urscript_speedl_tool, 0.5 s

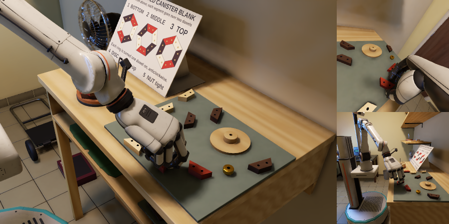R -8 612 675, 5 99 15, 93 0 -36, 34, tips 21 39 177, 34 94 178, 9 94 178, -14 57 94, -30 56 84. Base. Camera 661, 1 57 82, 100 -2 0

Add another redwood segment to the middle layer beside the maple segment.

speedl(in_tool([-0.004, 0.002, 0.027, 0.00, 0.00, 0.00]), a=5)
rq_move(216)
set_thumb([0.001, 0.018, -0.002])
set_index([-0.002, -0.013, -0.002])
set_middle([0.000, -0.013, -0.002])
set_ring([0.000, 0.000, 0.000])
set_little([0.000, 0.000, 0.000])
set_base([0.000, 0.000, 0.000])
